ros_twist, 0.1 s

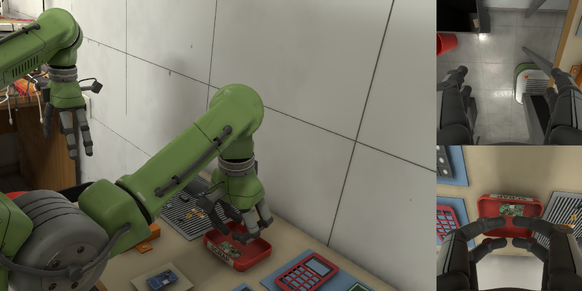R 550 -151 785, 21 3 -98, -13 99 0, 8, tips 18 -12 130, 18 12 131, -18 12 130, -18 -11 130. L 422 299 826, 0 0 -100, 0 -100 0, 126, tips 18 74 147, 18 -74 147, -18 -74 147, -18 74 147. Base. Camera 103 -520 1205, 65 65 -40, 73 -67 10

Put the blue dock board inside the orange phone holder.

right_twist: {linear: {x: -0.145, y: 0.035, z: 0.015}, angular: {x: -0.02, y: 0.03, z: 1.45}}
right_gripper: {position: 0.001}
right_thumb: {thumb_x: 0.000, thumb_y: 0.000, thumb_z: 0.000}
right_index: {index_x: 0.000, index_y: 0.000, index_z: 0.000}
right_middle: {middle_x: 0.000, middle_y: 0.000, middle_z: 0.000}
right_ring: {ring_x: 0.000, ring_y: 0.000, ring_z: 0.000}
left_twist: {linear: {x: 0.000, y: 0.000, z: 0.000}, angular: {x: 0.00, y: 0.00, z: 0.00}}
left_gripper: {position: 0.126}
left_thumb: {thumb_x: 0.000, thumb_y: 0.000, thumb_z: 0.000}
left_index: {index_x: 0.000, index_y: 0.000, index_z: 0.000}
left_middle: {middle_x: 0.000, middle_y: 0.000, middle_z: 0.000}
left_ring: {ring_x: 0.000, ring_y: 0.000, ring_z: 0.000}
cmd_vel: {linear: {x: 0.000, y: 0.000}, angular: {z: 0.00}}
